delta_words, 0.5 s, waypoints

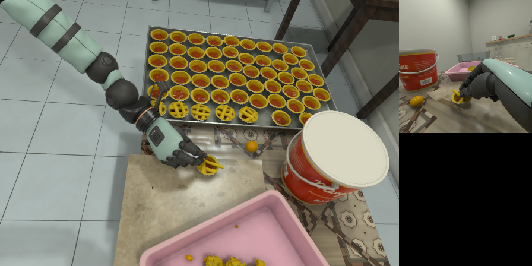R 80 568 314, 81 58 -10, 19 -42 -89, 0, tips 14 41 126, 21 50 125, 5 50 127, -12 41 60, -27 38 55. Camera 1169, 11 83 55, 99 -13 0

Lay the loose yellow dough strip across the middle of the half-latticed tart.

R left 2 down 2 open 1t501510497i499494498m500495497r500500500l500499501
